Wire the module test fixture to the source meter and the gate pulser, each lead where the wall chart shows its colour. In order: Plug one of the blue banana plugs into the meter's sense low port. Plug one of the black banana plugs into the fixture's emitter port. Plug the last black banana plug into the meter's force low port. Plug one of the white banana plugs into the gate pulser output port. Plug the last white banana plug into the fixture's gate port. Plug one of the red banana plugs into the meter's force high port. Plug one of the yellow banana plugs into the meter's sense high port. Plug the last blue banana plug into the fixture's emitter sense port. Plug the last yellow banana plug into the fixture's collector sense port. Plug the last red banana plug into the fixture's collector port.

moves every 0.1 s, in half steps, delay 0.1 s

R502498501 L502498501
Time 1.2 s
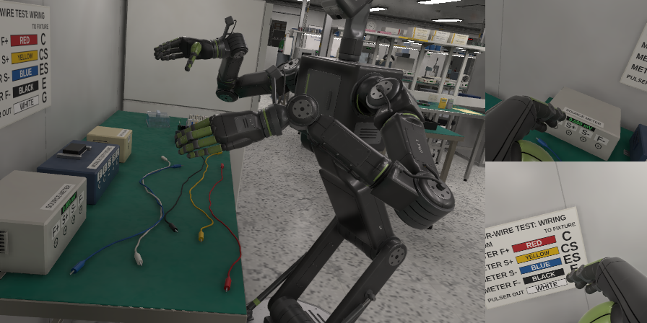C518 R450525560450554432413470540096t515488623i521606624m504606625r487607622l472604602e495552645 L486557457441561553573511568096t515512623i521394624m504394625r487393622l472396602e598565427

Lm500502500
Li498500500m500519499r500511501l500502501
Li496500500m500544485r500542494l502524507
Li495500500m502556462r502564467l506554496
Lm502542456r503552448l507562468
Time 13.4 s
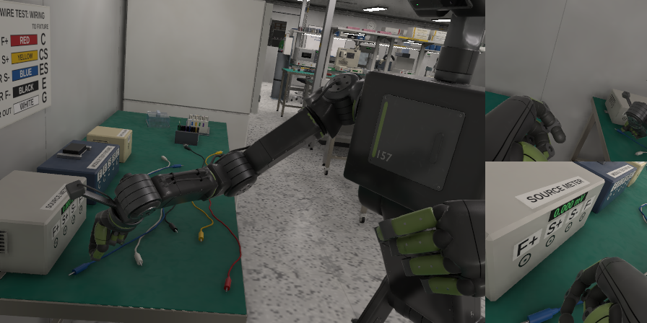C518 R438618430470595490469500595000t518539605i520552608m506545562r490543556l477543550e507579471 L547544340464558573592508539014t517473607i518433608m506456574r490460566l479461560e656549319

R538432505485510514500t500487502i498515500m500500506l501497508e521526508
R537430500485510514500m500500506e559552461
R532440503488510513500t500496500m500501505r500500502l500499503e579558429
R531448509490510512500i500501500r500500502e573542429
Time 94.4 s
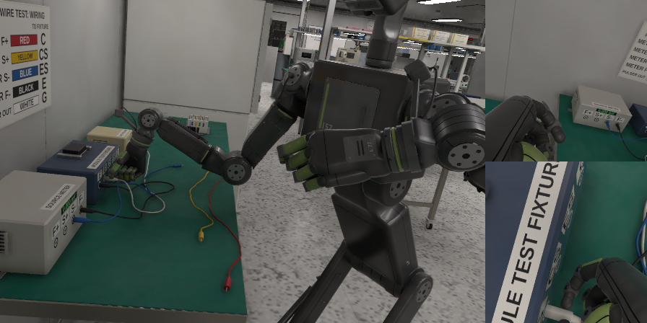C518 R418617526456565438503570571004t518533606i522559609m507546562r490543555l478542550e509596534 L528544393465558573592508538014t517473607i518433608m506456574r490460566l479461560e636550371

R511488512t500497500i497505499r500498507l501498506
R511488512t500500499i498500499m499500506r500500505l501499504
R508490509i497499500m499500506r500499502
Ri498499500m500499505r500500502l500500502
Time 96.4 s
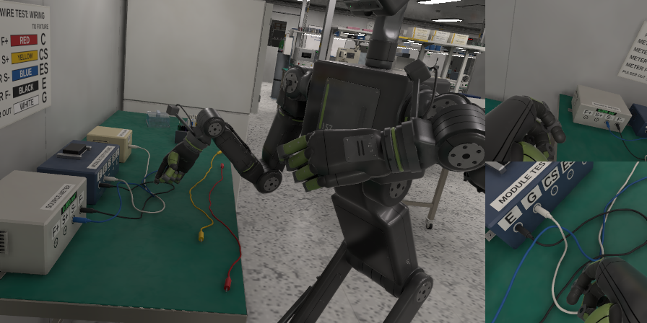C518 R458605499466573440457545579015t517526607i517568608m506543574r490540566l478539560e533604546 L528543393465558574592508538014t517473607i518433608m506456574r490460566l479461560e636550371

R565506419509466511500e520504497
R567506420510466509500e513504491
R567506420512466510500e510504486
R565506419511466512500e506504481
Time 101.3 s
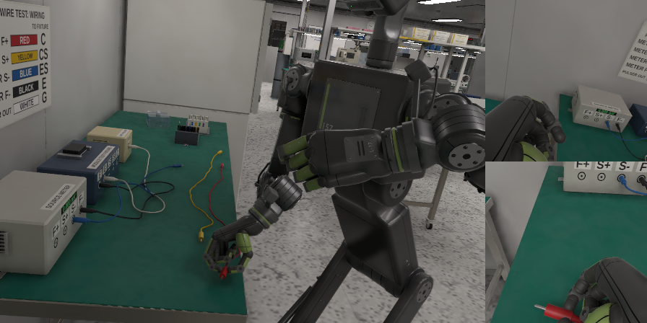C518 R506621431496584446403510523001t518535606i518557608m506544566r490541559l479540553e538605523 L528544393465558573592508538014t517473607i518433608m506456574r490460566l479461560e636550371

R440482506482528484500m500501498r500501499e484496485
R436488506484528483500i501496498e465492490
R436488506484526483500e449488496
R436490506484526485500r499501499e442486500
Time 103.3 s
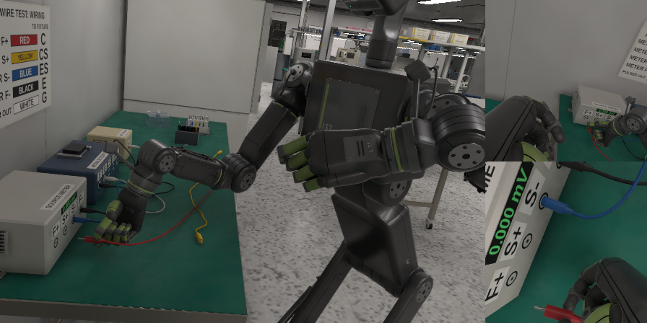C518 R436614433462550422487581558002t517534606i519557608m506545564r490542557l478541552e509591508 L528544393465558573592508538014t517473607i518433608m506456574r490460566l479461560e637549371

R471516500490516491500l500500499
R485508502495510494500
hold
hold
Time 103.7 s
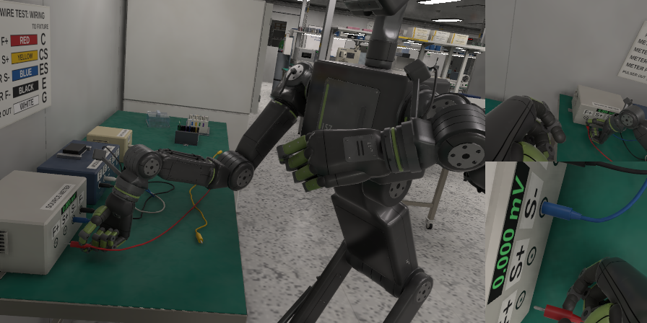C518 R431617432457548423498584554001t517534606i519557608m506545564r490542556l478541551e507588505 L528544393465558573592508538014t517473607i518433608m506456574r490460566l479461560e637549371

R501498502
R491498502499504496500
R484496499500510492500
R484494499500508494500
R485496500
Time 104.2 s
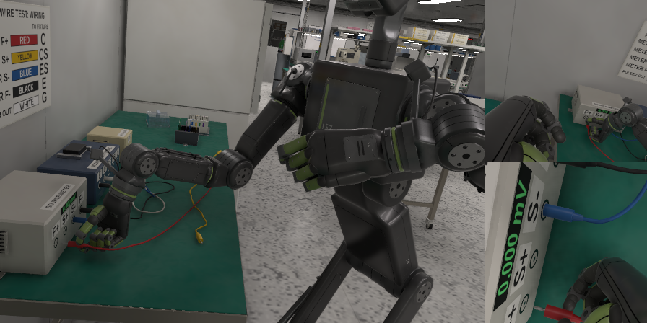C518 R429617432456549425502584554001t517534606i519557608m506545564r490542556l478541551e505586503 L528544393465558573592508538014t517473607i518433608m506456574r490460566l479461560e637549371

R485498502
R486498504
hold
R497496503
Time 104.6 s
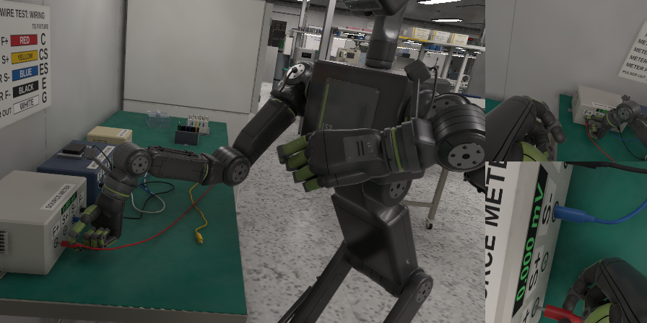C518 R426617432455549425504584554001t517534606i519557608m506545564r490542556l478541551e503584502 L528544393465558573592508538014t517473607i518433608m506456574r490460566l479461560e637549371

hold
hold
R498498501t501507497i501493496l501500501
R496498501t501509496i501491495
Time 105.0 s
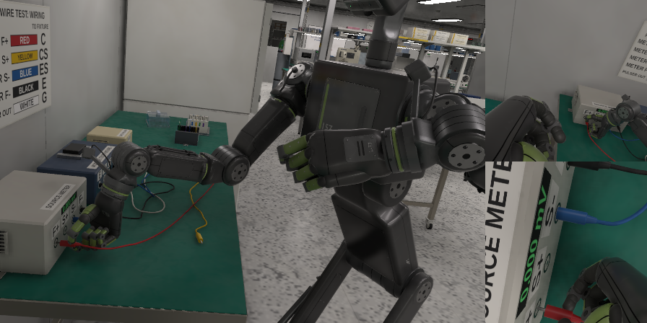C518 R425617432455549425504584554001t517534606i519557608m506545564r490542556l478541551e503584502 L528544393465558573592508538014t517473607i518433608m506456574r490460566l479461560e637549371

R493496502t501510496i501490495
R491496502r500501499l500500499
R489496501t502511494i502489494
R487494500t503513493i503487492
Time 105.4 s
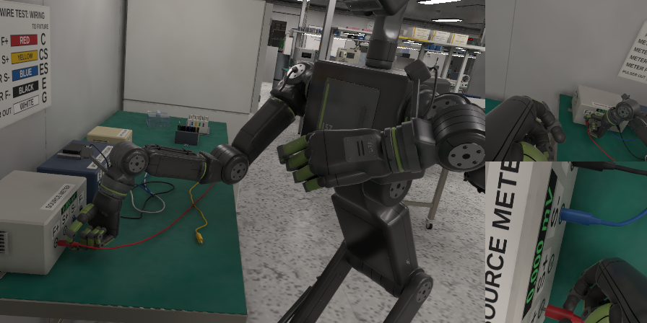C518 R424617432455549425504584554001t517535606i518557608m506545563r490543557l478541552e502583501 L528544393465558573592508538014t517473607i518433608m506456574r490460566l479461560e637549371

R485492502t503515492i503486491m500501499
R483492501t503517491i504484490
Rt503518490i504482489
R489492501
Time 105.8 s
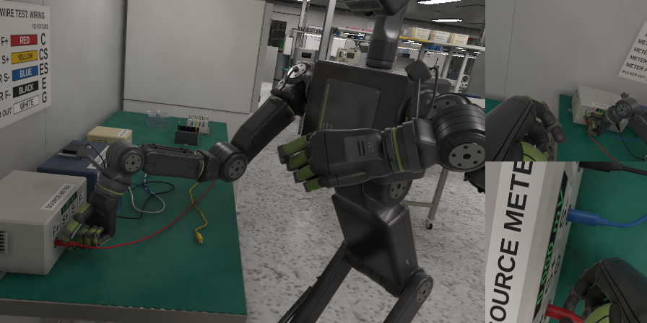C518 R423617432456550426504584554000t516536606i518557608m506545563r490543556l478541551e501581500 L528544393465558573592508538014t517473607i518433608m506456574r490460566l479461560e636550371

Ri504482488
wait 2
R487492500
hold
R495496503
R503498503
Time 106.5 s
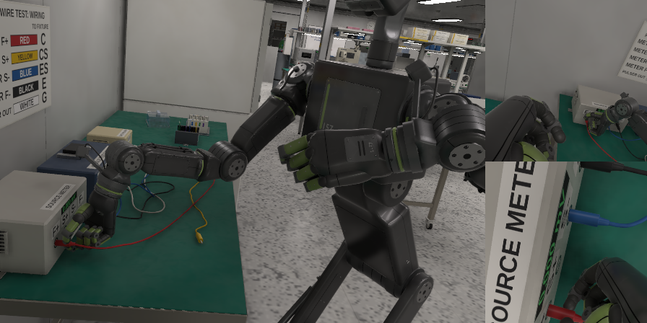C518 R422617432456550426505584554000t516536606i518557608m506546563r490543556l478541551e500581500 L528544393465558573592508538014t517473607i518433608m506456574r490460566l479461560e636550371

R505500504
hold
hold
R499498502
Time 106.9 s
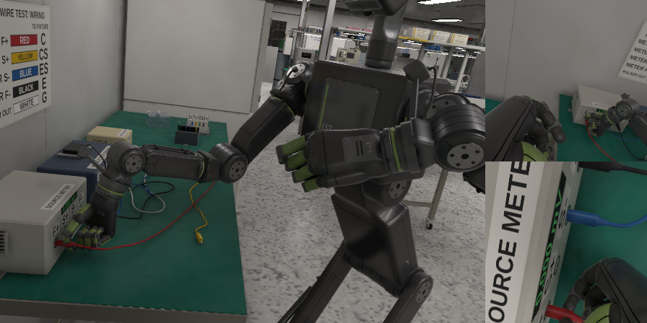C518 R423617432455549425504585553000t516536606i518557608m506546563r490543556l478541551e501582501 L528544393465558574592508538014t517473607i518433608m506456574r490460566l479461560e636550371

R497498503t503512493i503488492m500499503r500499502l500499501
R499498504t501502498i500499497m500499506r500499504l501499503
R502496507t501494500i499508499m500499509r500497507l501498507
R505492510t501493500i499509500m500499505r500498508l501499505
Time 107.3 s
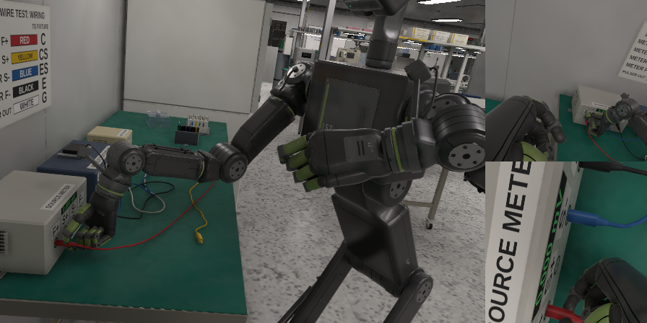C518 R423617432455549425504584554000t517535606i518557608m506544565r490542558l478541552e501582501 L528544393465558573592508538014t517473607i518433608m506456574r490460566l479461560e637549371

R510492515t501492501i499509500m500500503
R511490514t500496501i499504501m500500502r500500502l500500502
R509490513t500499500i500501500m500500504r500500502
Ri500499500r500500501l500500502
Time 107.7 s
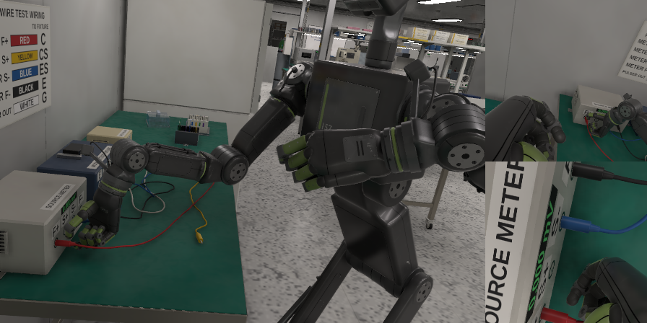C518 R424616434455549425504584554012t518528606i517566607m506544571r490540565l479539557e503584503 L528544393465558574592508538014t517473607i518433608m506456574r490460566l479461560e637549371

R503498505
Ri500499500
hold
R501494504t500498500i500501500
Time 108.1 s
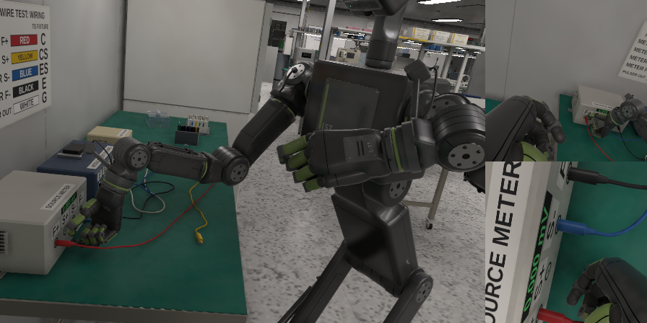C518 R425615435455549425504584554012t518528606i517566608m506544574r490540566l478539559e503584503 L528544393465558573592508538014t517473607i518433608m506456574r490460566l479461560e637549371

R511482512504500501500
R526468518508500502500
R542454514515500504500
R551442504523502507500e503496490
